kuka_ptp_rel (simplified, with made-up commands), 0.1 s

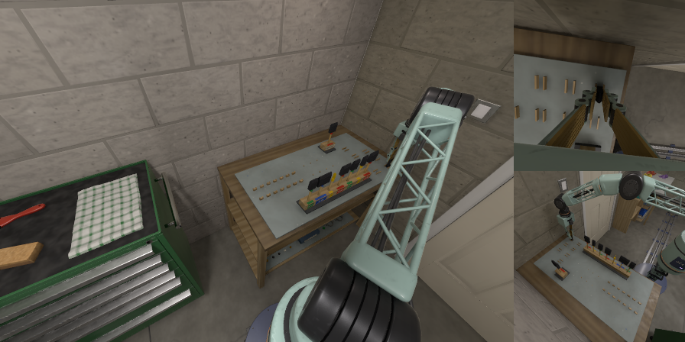R joints 67 75 40 0 64 22, 452 -999 72, 1 0 -100, -100 -1 -1, 16. Torso joints 187. Base. Camera 52 171 860, 63 -34 -70, -48 -88 0

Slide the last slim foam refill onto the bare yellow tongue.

PTP_REL {A1 0.00, A2 -0.15, A3 0.09, A4 0.00, A5 0.05, A6 0.00}
GRIP(0.0)
